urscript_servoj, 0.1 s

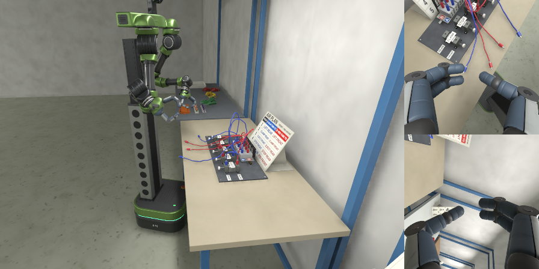R joints 75 13 115 40 -101 -80, 402 -613 461, 97 18 -16, 8 41 91, 24, tips 0 -21 130, 12 20 130, -12 20 131. L joints -10 -42 139 47 -91 45, 263 68 258, 49 -35 -80, -68 -73 -10, 24, tips 0 21 129, 12 -20 131, -12 -20 131. Torso joints 840. Base. Camera 743 -1635 804, -20 89 -40, 98 22 0
servoj([1.3006, 0.2242, 1.9991, 0.7016, -1.7543, -1.3976]) # right
rq_move(207) # right
set_thumb([0.000, -0.021, 0.130]) # right
set_index([0.012, 0.020, 0.130]) # right
set_middle([-0.012, 0.020, 0.131]) # right
servoj([-0.1678, -0.7286, 2.4253, 0.8267, -1.5923, 0.7798]) # left
rq_move(207) # left
set_thumb([0.000, 0.021, 0.129]) # left
set_index([0.012, -0.020, 0.131]) # left
set_middle([-0.012, -0.020, 0.131]) # left
set_torso([0.840])
set_base([0.000, 0.000, 0.0000])

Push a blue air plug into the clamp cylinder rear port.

servoj([1.2997, 0.2217, 2.0050, 0.7015, -1.7559, -1.3958]) # right
rq_move(206) # right
set_thumb([0.000, -0.022, 0.129]) # right
set_middle([-0.012, 0.020, 0.130]) # right
servoj([-0.1574, -0.7295, 2.4250, 0.8288, -1.5989, 0.7720]) # left
rq_move(206) # left
set_base([0.000, 0.003, -0.0044])
